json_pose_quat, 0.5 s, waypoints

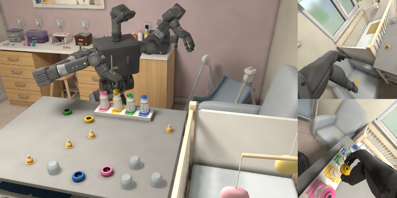R 365 -132 156, 0 0 -100, 52 85 0, 36, tips 15 19 124, 24 70 125, 6 71 125, -10 41 63, -21 40 57. L 401 288 346, 17 4 -98, -96 -20 -17, 96, tips 15 12 123, 21 -106 124, 4 -106 125, -13 -107 122, -28 -104 102. Base. Camera 1711 -570 848, -79 38 -47, 44 90 -2
{"right": {"position": [0.365, -0.132, 0.156], "rotation": [0.000, 0.271, 0.963, -0.001], "gripper": 0.036, "thumb": [0.015, 0.019, 0.124], "index": [0.024, 0.070, 0.125], "middle": [0.006, 0.071, 0.125], "ring": [-0.010, 0.041, 0.063], "little": [-0.021, 0.040, 0.057]}, "left": {"position": [0.401, 0.288, 0.346], "rotation": [0.068, -0.774, 0.627, -0.055], "gripper": 0.096, "thumb": [0.015, 0.012, 0.123], "index": [0.021, -0.106, 0.124], "middle": [0.004, -0.106, 0.125], "ring": [-0.013, -0.107, 0.122], "little": [-0.028, -0.104, 0.102]}, "base": [0.000, 0.000, 0.000]}

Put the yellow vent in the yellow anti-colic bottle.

{"right": {"position": [0.365, -0.133, 0.149], "rotation": [0.003, 0.270, 0.963, 0.001], "gripper": 0.022, "thumb": [0.015, 0.023, 0.123], "index": [0.024, 0.068, 0.125], "middle": [0.006, 0.069, 0.125]}, "left": {"position": [0.400, 0.288, 0.346]}}
